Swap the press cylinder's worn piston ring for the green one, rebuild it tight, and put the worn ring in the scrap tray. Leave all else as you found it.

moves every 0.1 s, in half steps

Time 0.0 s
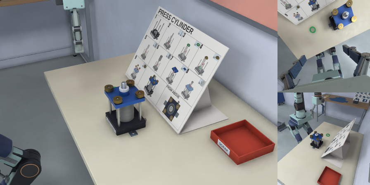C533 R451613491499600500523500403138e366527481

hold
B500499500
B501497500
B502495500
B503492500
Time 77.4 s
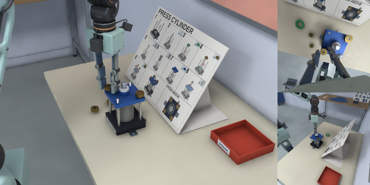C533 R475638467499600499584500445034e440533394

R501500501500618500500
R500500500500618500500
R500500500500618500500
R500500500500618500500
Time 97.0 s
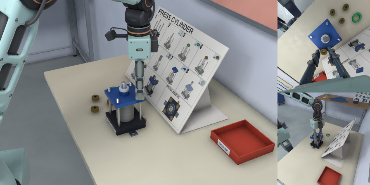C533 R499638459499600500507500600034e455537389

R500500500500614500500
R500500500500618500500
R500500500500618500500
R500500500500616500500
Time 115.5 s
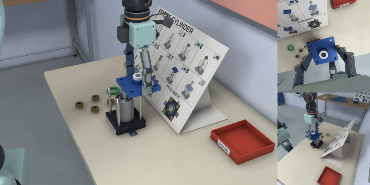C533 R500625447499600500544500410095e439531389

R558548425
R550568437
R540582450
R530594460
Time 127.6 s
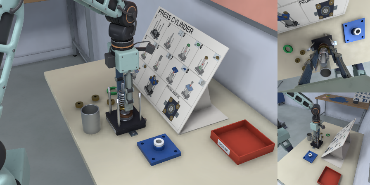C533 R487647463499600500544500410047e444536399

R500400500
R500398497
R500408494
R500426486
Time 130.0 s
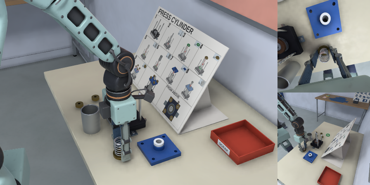C533 R486666426499600500544500410048e441531388

hold
hold
hold
R500492500
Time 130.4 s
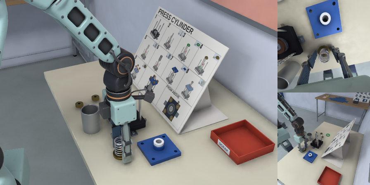C533 R486667426499600500544500410062e441532388

R500478500
R500454500
R500432500
R500414503
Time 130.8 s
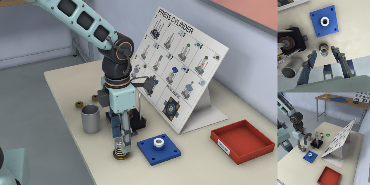C533 R486655426499600500544500410062e435529383

R502404507501500499500
R502404518
R502408532501500499500
R502416552501500496500
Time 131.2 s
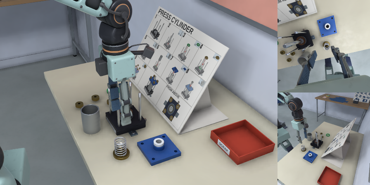C533 R487634432502600501544500410062e426527377

R501426568501500496500
R503442581501500496500
R506458592501500496500
R505480593501500496500
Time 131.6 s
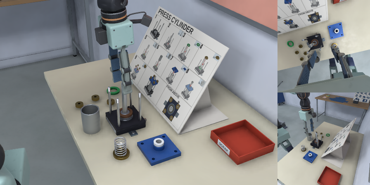C533 R487622450505600502544499410062e429528381

R503504589503500497500
R501526571504500496500
R501546548504500496500
R502566524e512510528
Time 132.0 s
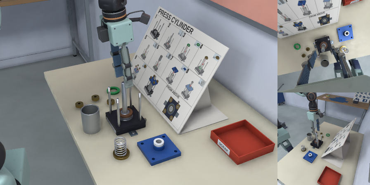C533 R487629463508600503544500410062e435531390

R502586510501500499500
R499594501
R500590497501500499500
R500574500
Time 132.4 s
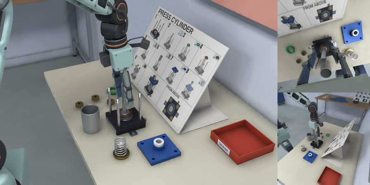C533 R487649463508600503544500410062e439534397

R500554500
R500536500
R500524500
R500514500
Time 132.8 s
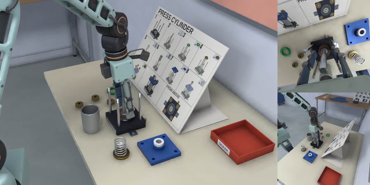C533 R487656463508600504544500410062e442536400

hold
hold
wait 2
R497500500500500500460
R497500500500500500460
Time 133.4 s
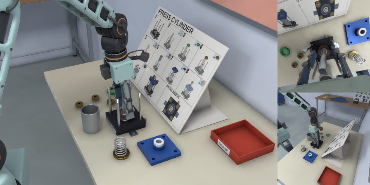C533 R487657463508600504544500410062e442536400

R500500500500500500460
hold
hold
hold
R500500500500500500460
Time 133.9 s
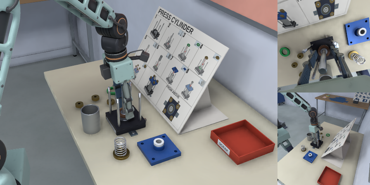C533 R487657463508600504544500410052e442536400

R500500500500500500460
R500500500500500500490
R500500500500500500490
R500498500500500500490
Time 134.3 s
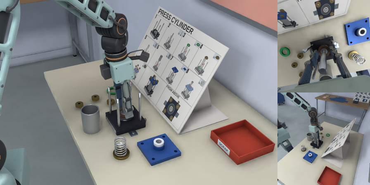C533 R487657463508600504544500410048e442536400

R499484499
R500464500
R500438500
R500416500
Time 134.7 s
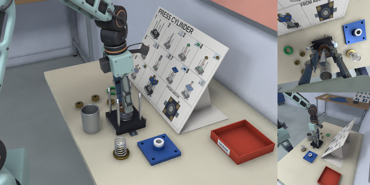C533 R487651463508600504544500410048e440534397

R500402500
R500400500
R501412499
R506430494
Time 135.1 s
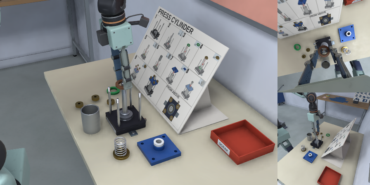C533 R487628463509600504544500410048e434531390

R522454480
R542476462
R561494448
R577508441
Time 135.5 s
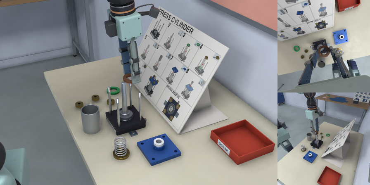C533 R496622456508600504544500410048e435530388

R587518442
R590526447
R591530454
R591532460
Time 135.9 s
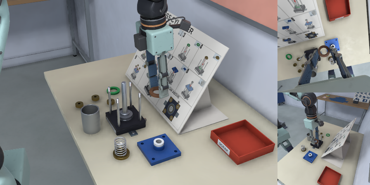C533 R515627445508600504544501410048e443533389

R594536466
R596538470
R597540474
R597542480
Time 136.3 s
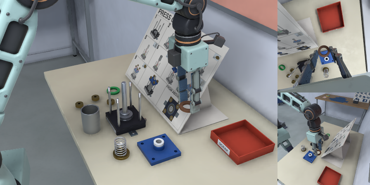C533 R536635438507600504544501410048e458540393

R596542487
R595544491
R598546497
R593546504
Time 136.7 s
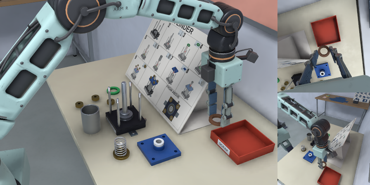C533 R557645436507600504543501410048e475553396

R584544508
R568540510
R544532509
R526526508
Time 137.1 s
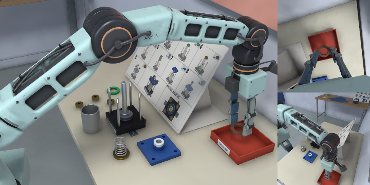C533 R572654438507600505543501410048e487569400

R511512505
R504504501
hold
hold
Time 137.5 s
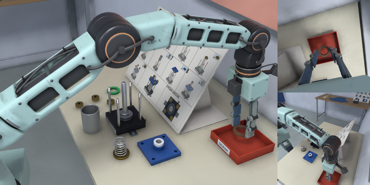C533 R574656438508600505543501410048e488571400

R501512499500498500500
R503524497
R503534497
R500538500
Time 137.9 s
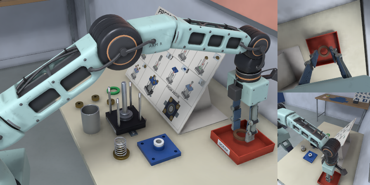C533 R574660438508600505544501410048e489572400

R499534501
R501524501
R500514500
R500510500
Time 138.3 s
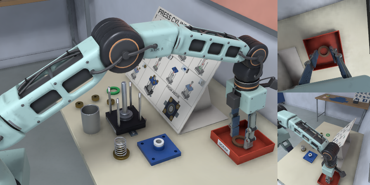C533 R574666438508600505544501410048e490574401

R500506500
hold
hold
R500506500500500503514
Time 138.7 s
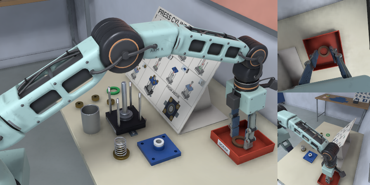C533 R574666438508600505544501410048e490574401

hold
R500506500500500500500
hold
R500498500
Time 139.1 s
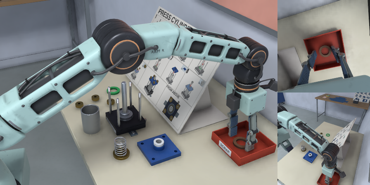C533 R574667438507600505544501410062e490575401

hold
R500490500
R500476500
R500452500
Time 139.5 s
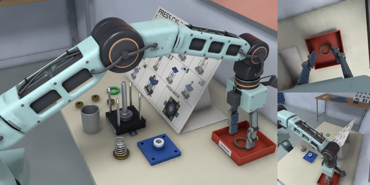C533 R574663438507600505544501410062e490574400

R497428500
R490410499
R477402498499500501500
R463402498
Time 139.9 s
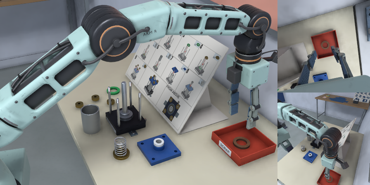C533 R571643438508600505544501410062e486567399

R449410498500500503500
R436418503499500504500
R427426507
R417436511
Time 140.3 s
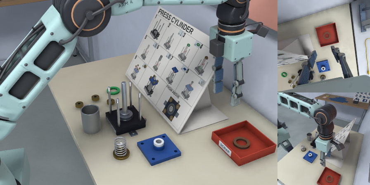C533 R556625438507600504544501410062e475553397

R411446514500500503500
R408456520499500504500
R406464529
R403472534
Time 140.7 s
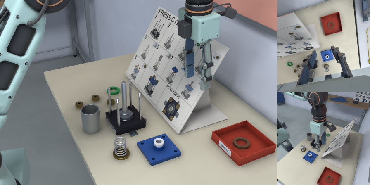C533 R536616443506600503544501410062e459541394

R405480539499500504500
R407488544
R409496551
R411502558
